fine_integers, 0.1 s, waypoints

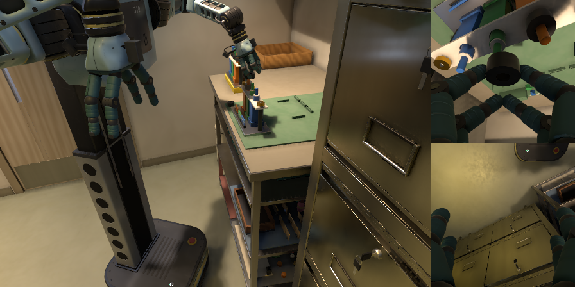R 304 -329 1209, 0 0 -100, 0 100 0, 112, tips 19 -66 131, 19 66 131, -19 66 131, -19 -66 131. L 406 359 1078, 42 -3 -91, 0 100 -3, 29, tips 19 22 130, 19 -23 131, -19 -7 126, -19 7 126. Base. Camera 605 -694 1402, -29 80 -52, 95 31 -6
30370,-32880,120902,-5,-31394,13,11170,1858,-6585,13116,1857,6569,13121,-1857,6569,13122,-1857,-6569,13122,40644,35930,107833,-33,27071,-381,2911,1859,2243,13030,1857,-2288,13051,-1857,-678,12565,-1857,687,12570,0,0,0

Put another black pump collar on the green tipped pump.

30287,-32857,120927,-9,-31404,10,11170,1858,-6583,13116,1857,6567,13122,-1857,6567,13122,-1857,-6567,13122,41658,34816,106753,723,26784,-428,1421,1859,1056,12638,1857,-240,12281,-1857,-490,12469,-1857,501,12474,5,-9,0
